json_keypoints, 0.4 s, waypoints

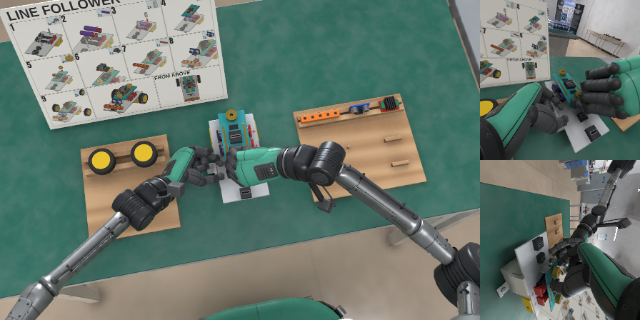R 500 -2 111, 67 22 -71, -31 95 0, 21, tips 15 22 125, 15 71 126, 6 43 74, -10 40 66, -21 40 60. L 493 48 76, -9 -75 -66, -99 13 0, 4, tips 16 -33 124, 15 -61 125, 6 -44 74, -10 -40 66, -21 -39 59. Base. Camera 171 58 1136, 30 -5 -95, -18 -98 0
{"right": {"points": [419.4, -28.0, 196.6, 505.9, -21.2, 111.2, 493.2, 17.4, 111.1], "thumb": [14.7, 21.9, 125.0], "index": [15.3, 71.5, 125.7], "middle": [6.3, 43.4, 74.2], "ring": [-9.7, 40.3, 65.7], "little": [-21.0, 39.5, 59.7]}, "left": {"points": [503.9, 137.0, 155.5, 480.6, 49.0, 76.4, 504.5, 46.0, 76.4], "thumb": [16.0, -33.1, 124.2], "index": [15.5, -60.9, 124.9], "middle": [6.4, -43.7, 74.1], "ring": [-9.8, -40.2, 65.8], "little": [-21.3, -39.3, 59.5]}, "base": [0.0, 0.0, 0.000]}

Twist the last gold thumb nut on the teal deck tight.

{"right": {"points": [421.0, -26.2, 194.2, 504.4, -13.1, 107.8, 495.7, 13.2, 107.8], "thumb": [14.7, 30.4, 124.1], "index": [15.3, 62.7, 124.8], "middle": [6.2, 43.5, 72.9], "ring": [-9.8, 39.8, 64.8], "little": [-20.8, 39.5, 59.9]}, "left": {"points": [504.8, 135.6, 148.7, 479.2, 49.5, 68.0, 504.9, 46.1, 67.7], "thumb": [7.8, -31.6, 123.6], "index": [15.4, -61.6, 124.8], "middle": [6.4, -43.8, 74.3], "ring": [-9.9, -40.3, 66.5], "little": [-20.8, -39.1, 59.5]}, "base": [-0.1, 0.0, 0.000]}
